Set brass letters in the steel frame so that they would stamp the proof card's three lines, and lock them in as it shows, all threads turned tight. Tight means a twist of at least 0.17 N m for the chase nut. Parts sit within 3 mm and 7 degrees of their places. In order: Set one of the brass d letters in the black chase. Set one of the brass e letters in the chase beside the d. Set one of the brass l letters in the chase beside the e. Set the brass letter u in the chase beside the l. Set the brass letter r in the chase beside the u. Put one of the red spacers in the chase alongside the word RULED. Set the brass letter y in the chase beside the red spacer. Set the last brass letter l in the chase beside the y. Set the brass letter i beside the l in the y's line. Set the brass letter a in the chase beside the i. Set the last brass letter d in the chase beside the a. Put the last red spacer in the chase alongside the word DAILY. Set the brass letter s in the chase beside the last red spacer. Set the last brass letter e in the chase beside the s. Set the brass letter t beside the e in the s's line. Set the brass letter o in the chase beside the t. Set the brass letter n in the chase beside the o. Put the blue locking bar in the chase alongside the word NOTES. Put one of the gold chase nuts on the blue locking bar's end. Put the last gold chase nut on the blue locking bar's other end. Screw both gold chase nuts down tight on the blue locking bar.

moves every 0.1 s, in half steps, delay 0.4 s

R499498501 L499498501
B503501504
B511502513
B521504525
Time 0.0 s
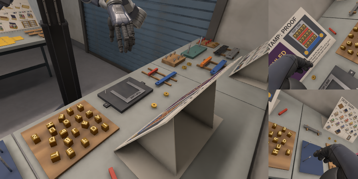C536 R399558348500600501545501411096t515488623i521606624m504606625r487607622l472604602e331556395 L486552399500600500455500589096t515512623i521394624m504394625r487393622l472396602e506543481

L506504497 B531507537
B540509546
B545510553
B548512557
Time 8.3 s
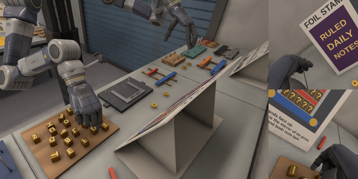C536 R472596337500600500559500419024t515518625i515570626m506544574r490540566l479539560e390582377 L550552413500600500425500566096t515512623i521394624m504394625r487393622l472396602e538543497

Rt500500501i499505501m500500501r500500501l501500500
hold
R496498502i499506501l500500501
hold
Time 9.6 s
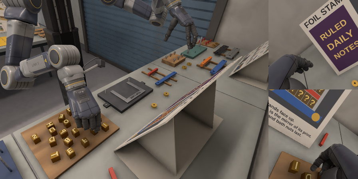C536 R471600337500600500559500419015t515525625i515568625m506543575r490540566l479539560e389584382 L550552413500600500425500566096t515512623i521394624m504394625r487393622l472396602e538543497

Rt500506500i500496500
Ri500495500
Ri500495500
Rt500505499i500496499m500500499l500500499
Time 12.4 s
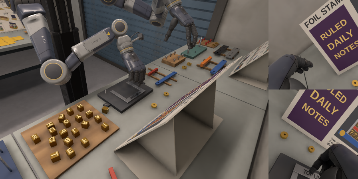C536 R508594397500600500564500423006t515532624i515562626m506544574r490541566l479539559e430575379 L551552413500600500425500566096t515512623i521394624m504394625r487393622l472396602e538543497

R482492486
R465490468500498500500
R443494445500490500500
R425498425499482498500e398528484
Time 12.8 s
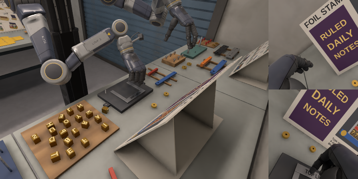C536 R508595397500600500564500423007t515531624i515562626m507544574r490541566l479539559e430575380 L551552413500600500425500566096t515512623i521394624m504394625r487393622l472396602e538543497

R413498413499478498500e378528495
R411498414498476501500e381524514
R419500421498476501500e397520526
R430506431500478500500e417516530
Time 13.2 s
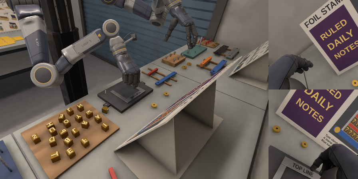C536 R500593388500600500568500427015t515526624i515567626m507544574r490541566l479539559e421578378 L551552413500600500425500566096t515512623i521394624m504394625r487393622l472396602e538543497

R442512441500484500500
R456518454498490501500
R471522472498492501500
R484520485
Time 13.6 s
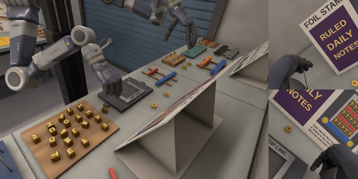C536 R482594370501600500580500440015t515526624i515568626m507544574r490541566l479539559e396584380 L550552413500600500425500566096t515512623i521394624m504394625r487393622l472396602e538543497

hold
hold
R498500501
hold
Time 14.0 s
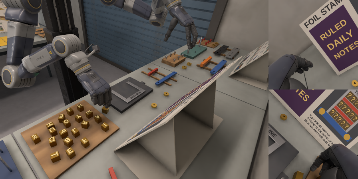C536 R474598362501600500585499447015t515526624i515568626m507544574r490541566l479539559e385586388 L550552413500600500425500566096t515512623i521394624m504394625r487393622l472396602e538543497

hold
R496482502
R496464502501500502500
R498458501
R499462503
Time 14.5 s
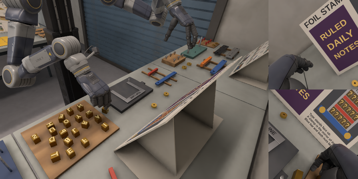C536 R474599361500600500585500447015t515526624i515568626m507544574r490541566l479539559e385587389 L550552413500600500425500566096t515512623i521394624m504394625r487393622l472396602e538543497

R498478501
R498492501
hold
hold
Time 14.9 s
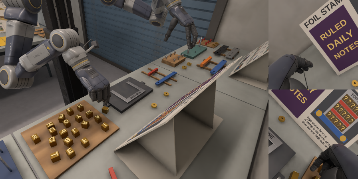C536 R473592361500600500585500447015t515526624i515568626m507544574r490541566l479539559e386584383 L550552413500600500425500566096t515512623i521394624m504394625r487393622l472396602e538543497

Re497494493
Re486482475
Re475468456
Re474460448
Re475456447
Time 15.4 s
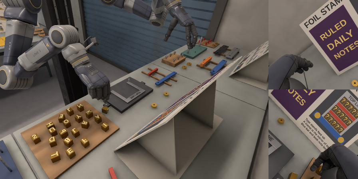C536 R473590361500600500585500447015t515526624i515568626m507544574r490541566l479539559e387583381 L550552413500600500425500566096t515512623i521394624m504394625r487393622l472396602e538543497

R499500503e477450447
Re477446447
Re482446453
hold
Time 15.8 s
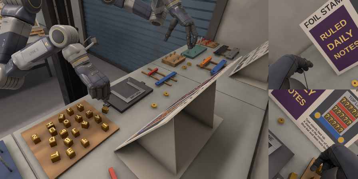C536 R473590361500600500585500447015t515526624i515568626m507544574r490541566l479539559e383577373 L550552413500600500425500566096t515512623i521394624m504394625r487393622l472396602e538543497

hold
hold
R501500506496510502500t500502500i500496499e518498492
R505502511492524506500t501507499i501492498m500500498r500500498l500500498
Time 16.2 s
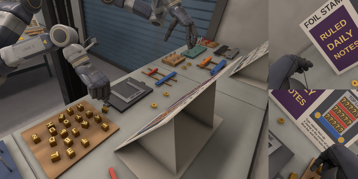C536 R474590361500600500584500446015t515526624i515568626m507544574r490541566l479539559e378566362 L550552413500600500425500566096t515512623i521394624m504394625r487393622l472396602e538543497

R509506514487540510500t500502500i500498500m499500500r500499500l501500500
R511510515485552516500i499503500l500500501
R510514513483560521500i499504501m500500501r500500501e623500493
R510516511484564523500e625486494
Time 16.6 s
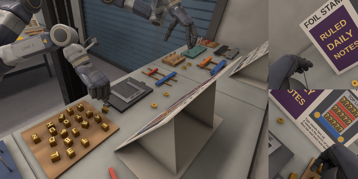C536 R474590362499600499583500444015t515526624i515567625m507544574r490541566l479539559e379565361 L550552413500600500425500566096t515512623i521394624m504394625r487393622l472396602e538543497

R508514507490552520500t500499500e607432463
R502510504494536516500e583392446
R498506496495528513500e566392458
R497506499497528512500e561414480
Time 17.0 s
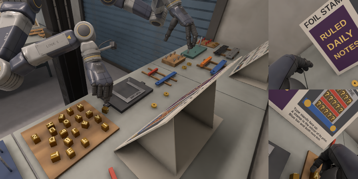C536 R475592364486599491557501418012t515528624i515565625m506544574r490540566l479539560e399566359 L550552413500600500425500566096t515512623i521394624m504394625r487393622l472396602e538543497

R501506502497528512500e558430493
R503510501498540519500e571430506
R503518496498558525500e588426523
R505518496501564526500e584442534
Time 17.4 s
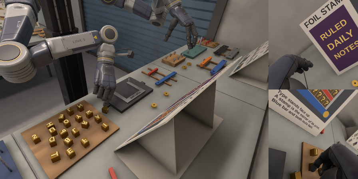C536 R476595365471595492529500404013t515527624i515566626m506544574r490540566l478539560e418549351 L551552413500600500425500566096t515512623i521394624m504394625r487393622l472396602e538543497

R503518496505560524500e564462534
R499514498507546519500e544480528
R499510498504532514500e528494522
R496516500503518507500e521498517
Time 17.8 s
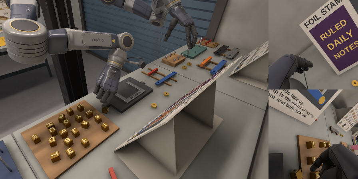C536 R476597365457590501498500400013t515527624i515566626m506544574r490540566l478539560e434533352 L550552413500600500425500566096t515512623i521394624m504394625r487393622l472396602e538542497

R496526500e518496514
R497526499e514496511
R498524501e511500510
R498516501
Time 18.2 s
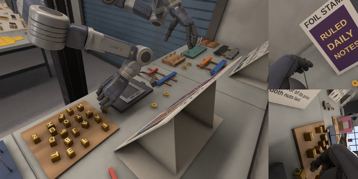C536 R477600365448583521463500407013t515527624i515566626m506544574r490540566l478539560e445528358 L551552413500600500425500566096t515512623i521394624m504394625r487393622l472396602e538543497

R496506500
Ri500502500
Ri500503500
Ri500501501
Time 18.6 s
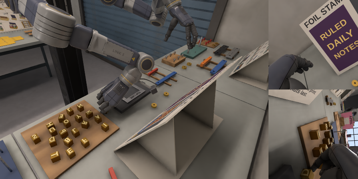C536 R477606365448582523460500408012t515528624i515565625m506544574r490540566l478539560e448527360 L551552413500600500425500566096t515512623i521394624m504394625r487393622l472396602e538543497

Rt501503501i500498501
Ri500497501
Rt500504500i500496500
Rt500501500i500497499
Rt500504499i501493498m500500498r500500499l501500498
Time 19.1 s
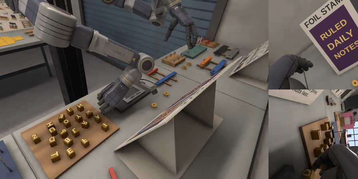C536 R477606365448582523460500408011t515528624i515564625m506544574r490540566l478539560e448527361 L551552413500600500425500566096t515512623i521394624m504394625r487393622l472396602e538542497

Rt500507498i501491497m500500497r500500497
R496490502i501492498m500500497l501500497
R498474501t501508498i502491498m500500497r500500497e504478500
R498464501496500491500m500500497r500500497l501500497e499454494
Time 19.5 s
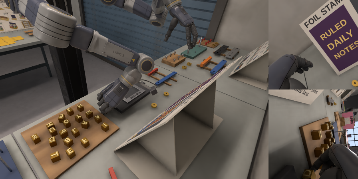C536 R477606365448582523460501408006t515532624i515562626m506544574r490540566l478539560e448527360 L551552413500600500425500566096t515512623i521394624m504394625r487393622l472396602e538543497

R500464500492500482500m500500497e486452484
R501466497488500475500m500500497r500500497l500500498e476458478 Le501502497
R504468494488500470500m500500497l500500498e472464478
R509474491487500467500i500492497m500500497r500501497l500500498e474466481
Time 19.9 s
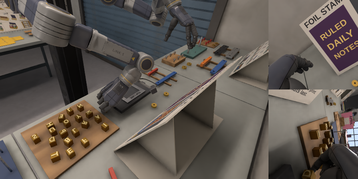C536 R477604365448582523460501408006t515532624i516560626m506544571r490540563l479539557e447525360 L551552413500600500425500566096t515512623i521394624m504394625r487393622l472396602e538542497

R513480490486502465500
R516484486484502461500t501509497m500500497r500501498l500501498
R517488485483500459500
R518494487483500459500
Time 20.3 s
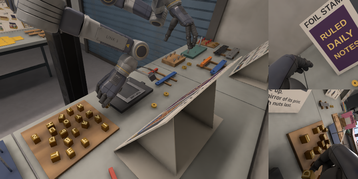C536 R478597364463592516461500408006t515532624i516560626m507544567r490540559l479539554e443515356 L551552413500600500425500566096t515512623i521394624m504394625r487393622l472396602e538542497

R518498487482500457500t501508498m500501499r499501499l500501499
R516502486481500458500
R516506486481500458500
R516510488483500459500r500502499l500501500e478536486
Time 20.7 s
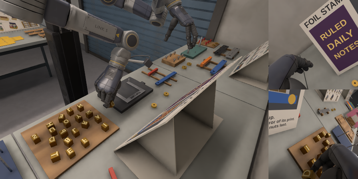C536 R483594361491599504460500408005t515532624i516560625m507544564r490541557l479540552e436510352 L551552413500600500425500566096t515512623i521394624m504394625r487393622l472396602e538543497

R515514489484500461500e472558482
R511520490485500463500e474568488 Le500500500
R510526493486500465500e465592492
R507528497485500467500e450620497
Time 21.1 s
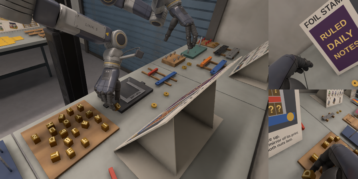C536 R488595357522597490460500408006t515532624i516560625m507545563r490542556l478541551e432510349 L550552413500600500425500566096t515512623i521394624m504394625r487393622l472396602e538543497

R502530499486500469500e442626509
R499528498489500476500e452598516
R497526499494500487500e472562515
R498522501497500495500e484540512
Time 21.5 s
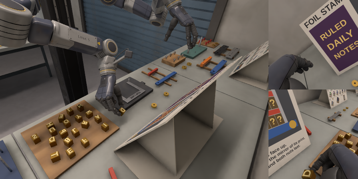C536 R493599354548586480460500408006t515532624i516560625m507545563r490543556l478542551e425525346 L551552413500600500425500566096t515512623i521394624m504394625r487393622l472396602e538542497

R499514503e489528510
R497508504e491522509
R495506503e490518507
R494504501e491512504
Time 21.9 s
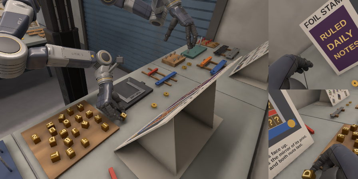C536 R494605353561575474460500408006t515532624i516560625m507545563r490543556l478542551e415546349 L550552413500600500425500566096t515512623i521394624m504394625r487393622l472396602e538543497

hold
R498502501
hold
Rt500508498i501493498
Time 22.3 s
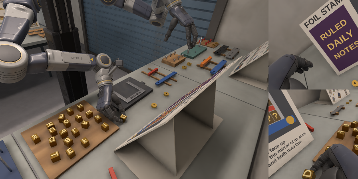C536 R493608354561574473460500408006t515532624i516560625m507545563r490543556l478542551e413551350 L550552413500600500425500566096t515512623i521394624m504394625r487393622l472396602e538542497

Rt500503499i501497499
Rt500499500i500501500
Rt500498500i500502500
Rt500497500i499503500
Rt500497500i499503500
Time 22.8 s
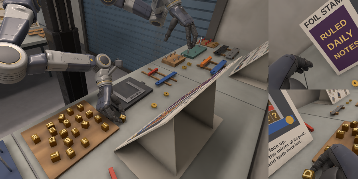C536 R493608354561574473460500408006t516531624i516560625m507545563r490543556l478542551e412552351 L550552413500600500425500566096t515512623i521394624m504394625r487393622l472396602e538542497

Ri499503500
Rt499497500i499503500
Ri499504500
R496490502i499504501e494506501
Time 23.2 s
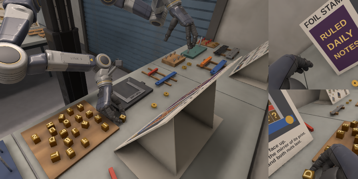C536 R493608354561574473460500408009t516529624i516562625m507545563r490543556l478542551e412552351 L550552413500600500425500566096t515512623i521394624m504394625r487393622l472396602e538542497

R496476502e491504500
R500472500503500507500t500501500m500499503r500498502l500499502
R501480497507500519500m500499504r500499504l500499503
R502486499513500532500m500499508r500498507l501498505
R502484499517500541500m500500505l501499503e536474496
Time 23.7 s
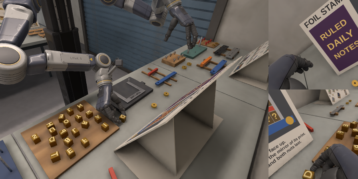C536 R493607354561574473460500408014t516526624i515566625m507545563r490543556l478542551e411552351 L551552413500600500425500566096t515512623i521394624m504394625r487393622l472396602e538543497

R500484500519500546500m500500504r500500504l501498503e546468499
R500484500520500548500m499500502r500500502l501499503e552468502
R501486502519500546500m499500502r500500502e549472506
R499486503519500540500m500500502r500500502
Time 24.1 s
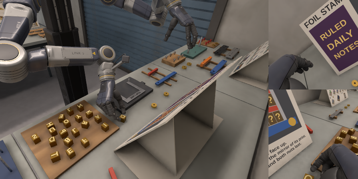C536 R493603354547586479460500408013t516527624i515567626m507544569r490541561l478540555e414550350 L550552413500600500425500566096t515512623i521394624m504394625r487393622l472396602e538542497

R496490502514500531500m500500502r500500502l500500501
R496494502508500523500m500500502r500499501l500500501
R497496499504500514500m500500502
hold
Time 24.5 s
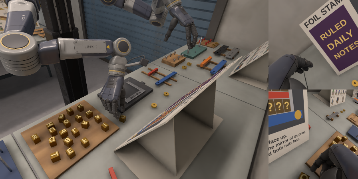C536 R492600354515599493460500408013t516527624i515567626m506544571r490541564l479539558e424544350 L551552413500600500425500566096t515512623i521394624m504394625r487393622l472396602e538543497

hold
R498500501500484500500t499498501i500501500
R500500500500464500500
R502500499499444498500e463482478
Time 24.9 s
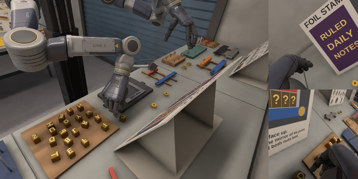C536 R491599355500600500460500408013t516527624i515567626m506543574r490540566l479539559e430541352 L551552413500600500425500566096t515512623i521394624m504394625r487393622l472396602e538542497

R504502498499428498500
R504502498502416499500e437470470
R503502501502410499500
R502502499499408498500e422466475
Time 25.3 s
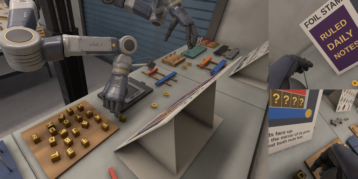C536 R492599355500600500477500403015t515525625i515567626m506543574r490540566l479539559e427541351 L551552413500600500425500566096t515512623i521394624m504394625r487393622l472396602e538542497

R504502498499408498500
R504502498500414500500e436462486
R504502500502424499500
R504500498501444497500
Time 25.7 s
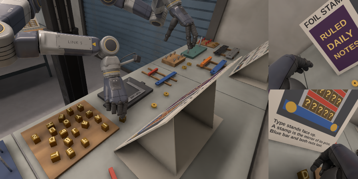C536 R493600354500600500540500408015t515525625i515568626m506543574r490540566l479539559e414535345 L550552413500600500425500566096t515512623i521394624m504394625r487393622l472396602e538543497

R502500499501464497500
R500500500502482499500
R500498500502494499500
hold
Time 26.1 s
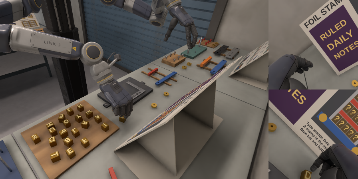C536 R494601354499600500585501448015t515525625i515568626m506543574r490540566l479539559e401527341 L550552413500600500425500566096t515512623i521394624m504394625r487393622l472396602e538542497

hold
R503502501
R504504500497502499500
R503510501
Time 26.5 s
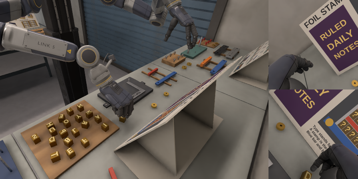C536 R494601353500600501591500459015t515525625i515568626m506543574r490540566l479539559e398524341 L550552413500600500425500566096t515512623i521394624m504394625r487393622l472396602e538542497

R499516503e507508501
R499516503
R499512503
R498508501
